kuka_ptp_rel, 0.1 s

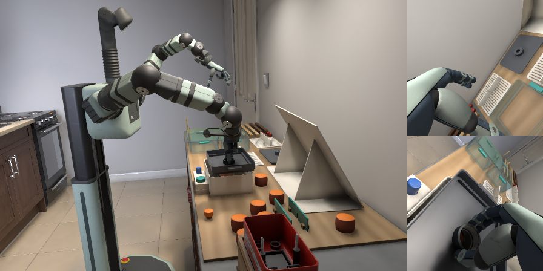R joints 119 37 34 77 18 -55 -114, 541 -226 108, -1 0 -100, 0 100 0, 37, tips 13 14 105, 21 63 105, 5 63 105, -9 36 48. L joints 156 45 54 103 71 -17 -36, 498 260 351, 0 0 -100, -100 0 0, 81, tips 13 11 103, 20 -89 104, 6 -89 105, -8 -33 56. Torso joints 751. Base. Camera 553 -1310 462, -9 97 -23, 100 8 -6

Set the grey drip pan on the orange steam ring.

R: PTP_REL {A1 0.04, A2 0.09, A3 -0.15, A4 0.20, A5 0.17, A6 -0.46, A7 0.16}
R: GRIP(21.8)
